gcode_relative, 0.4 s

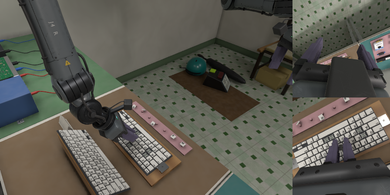R 227 -408 40, 17 58 -80, 96 -28 0, 15. L 462 9 248, 1 -10 -100, 77 -63 7, 94. Base. Camera 595 -657 569, -59 50 -63, 63 77 2

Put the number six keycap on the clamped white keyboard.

T1 G91 G1 X3.7 Y-9.5 Z-7.6 A-0.2 B0.0 C13.8 S11.4
